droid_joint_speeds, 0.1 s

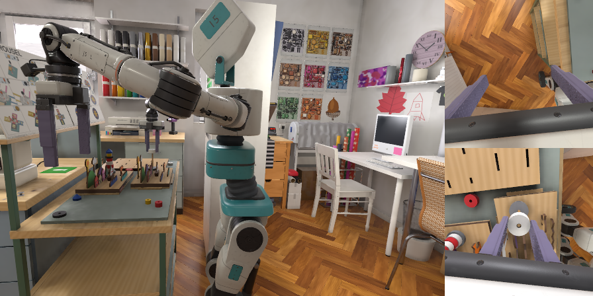R joints 88 68 -83 100 -90 95 -49, 451 -378 157, 0 0 -100, -99 16 0, 43. L joints 106 65 -84 87 96 -111 24, 455 420 288, 0 0 -100, 0 -100 0, 128. Torso joints 389. Base. Camera 121 1007 416, -5 -98 -17, -100 4 4

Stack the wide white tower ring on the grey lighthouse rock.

[-0.35, 0.01, -0.12, 0.00, -0.21, -0.42, 0.00, 0.74, 0.00, 0.00, 0.00, 0.01, 0.00, 0.00, 0.00, 0.00, 0.000, 0.000, 0.000, 0.00]
